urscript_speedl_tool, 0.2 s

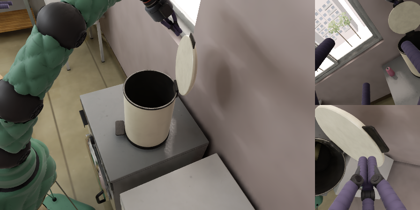R 114 518 789, 65 76 1, 76 -65 1, 2. L -447 413 771, 93 7 35, 34 13 -93, 102. Camera 1155, 6 77 64, 100 -8 0

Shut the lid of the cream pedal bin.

speedl(in_tool([0.021, 0.155, 0.109, -0.01, -0.02, 0.04]), a=5) # right
rq_move(255) # right
speedl(in_tool([0.000, -0.001, 0.002, 0.00, 0.00, 0.00]), a=5) # left
rq_move(0) # left
